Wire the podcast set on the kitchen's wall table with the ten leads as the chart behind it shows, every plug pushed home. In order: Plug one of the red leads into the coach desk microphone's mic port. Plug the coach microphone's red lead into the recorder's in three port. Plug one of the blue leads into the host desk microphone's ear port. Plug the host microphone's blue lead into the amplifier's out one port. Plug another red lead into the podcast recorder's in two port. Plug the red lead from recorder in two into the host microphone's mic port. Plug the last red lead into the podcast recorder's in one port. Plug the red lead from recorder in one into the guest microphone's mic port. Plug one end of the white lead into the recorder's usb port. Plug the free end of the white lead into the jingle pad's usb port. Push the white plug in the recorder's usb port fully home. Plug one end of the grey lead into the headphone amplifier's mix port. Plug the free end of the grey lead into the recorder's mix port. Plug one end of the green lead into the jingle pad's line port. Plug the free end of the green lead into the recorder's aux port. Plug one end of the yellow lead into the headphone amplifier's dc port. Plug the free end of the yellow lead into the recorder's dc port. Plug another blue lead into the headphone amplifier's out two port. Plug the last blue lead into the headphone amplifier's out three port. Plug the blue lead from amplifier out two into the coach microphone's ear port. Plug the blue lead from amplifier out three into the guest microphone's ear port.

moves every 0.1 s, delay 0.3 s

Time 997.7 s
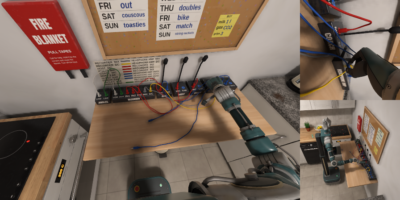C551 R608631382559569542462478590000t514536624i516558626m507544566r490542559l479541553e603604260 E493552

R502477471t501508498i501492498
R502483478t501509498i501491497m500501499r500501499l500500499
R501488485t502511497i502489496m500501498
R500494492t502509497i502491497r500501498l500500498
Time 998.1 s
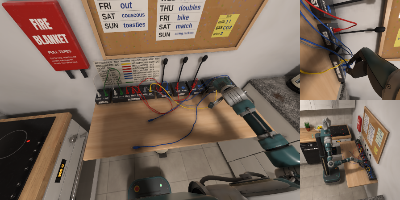C551 R610621371558569543461478589000t514536624i516558626m507544566r490542559l478541553e611597250 E493552

Rt501507498i501494498l501500500
Rm500499501r500500501
Rm500499502l501500502
Rt501506498r500499502
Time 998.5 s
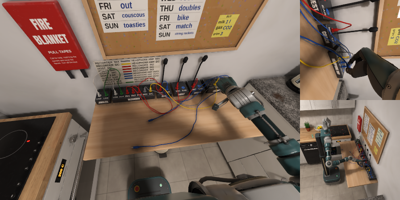C551 R610617366558569542461478589000t515536624i516558626m507545564r490543557l478541552e614592245 E493552

hold
R498499499
B500499500
R497499499 B500497500
R496499498 B500496500
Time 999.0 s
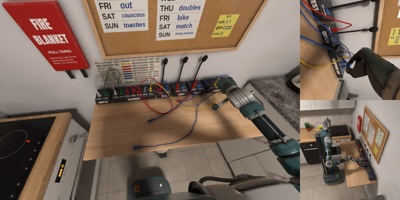C551 R610617366558569542461478589000t514536624i516558626m507544566r490542559l479541553e614592245 E493552

R495499498 B499496500
R495499499 B499496500
R493499499 B499495500
R493499499 B500495500
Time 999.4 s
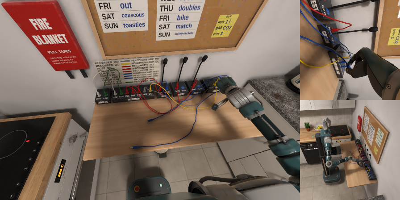C551 R609617366558569542461478590000t514536624i516558626m507544566r490542559l479541553e614593245 E493552

R493499499 B500494500
R492499499 B500493500
R491499498 B499492500
R491499498 B499492500
